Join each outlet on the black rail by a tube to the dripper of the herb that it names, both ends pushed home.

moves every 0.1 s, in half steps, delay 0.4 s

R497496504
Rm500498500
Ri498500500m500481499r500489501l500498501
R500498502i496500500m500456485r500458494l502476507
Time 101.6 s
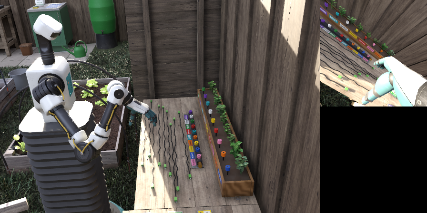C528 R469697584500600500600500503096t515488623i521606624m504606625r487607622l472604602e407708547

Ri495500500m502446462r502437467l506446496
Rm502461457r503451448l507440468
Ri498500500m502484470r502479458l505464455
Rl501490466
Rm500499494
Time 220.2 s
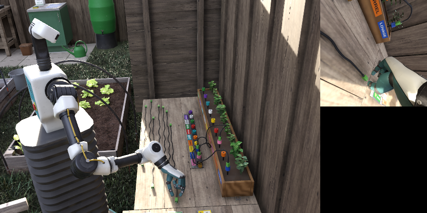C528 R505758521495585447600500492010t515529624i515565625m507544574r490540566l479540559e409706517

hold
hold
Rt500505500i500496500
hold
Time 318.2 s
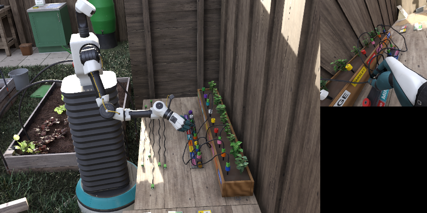C528 R536744647583552518521499402000t516538625i517553626m507543570r490540562l479539556e411723669

R500510500
R500516498
R499524496500500502500m500501498r499501498l500501499
R499530496
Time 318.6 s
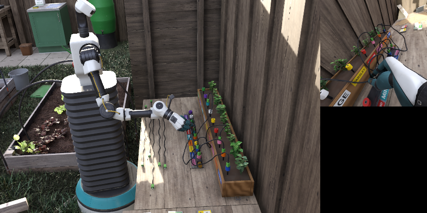C528 R536744647583552518521500402000t516538625i517553626m507544566r490540559l479539553e411723668

R497536495
R496538497i503476489m500501499r500502499l500501499
R496538497
hold
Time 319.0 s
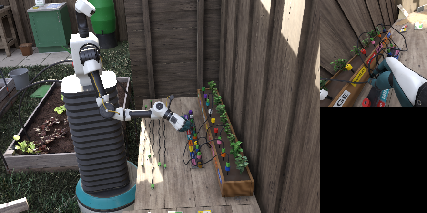C528 R536745647584552518522500402000t517538625i518553626m506544563r490541557l479541552e411723668

R498536500
hold
hold
R495534503
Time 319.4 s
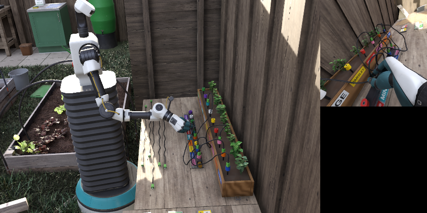C528 R536746646584551518522499402000t520539625i518553626m506545563r490543556l478542551e411723668

hold
R497534505
hold
R497534505
R496534507
hold
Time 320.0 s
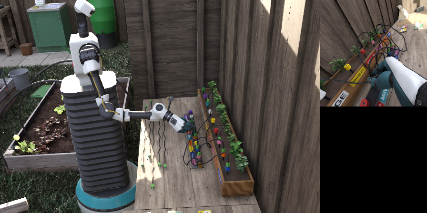C528 R536746646584551518522499402000t520539625i518553626m506545563r490543556l478542551e411723668

hold
hold
hold
hold
R497538504
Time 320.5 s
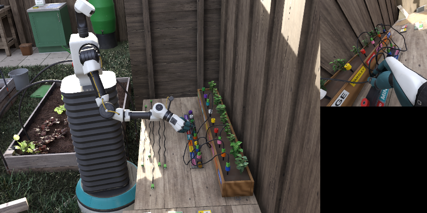C528 R536746646584551518522499402000t520540625i518553626m506545563r490543556l478542551e411723669

R495542503
R495544503
R495546503
hold
R492540500
hold
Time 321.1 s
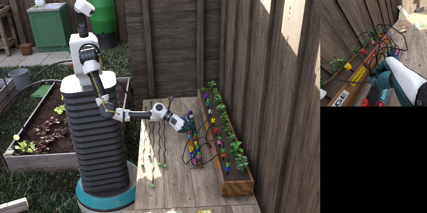C528 R536746646584551518522499402000t520539625i518553626m506545563r490543556l478542551e411723669

hold
R490540500
hold
hold
R492524498
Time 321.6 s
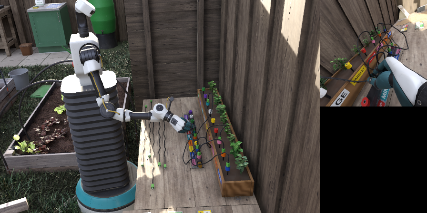C528 R536747647584550518522498402000t520539625i518553626m506545563r490543556l478542551e412723669

R496508499
R498498500
R498490502
R498484502
R498480502
R498482502
R498484502
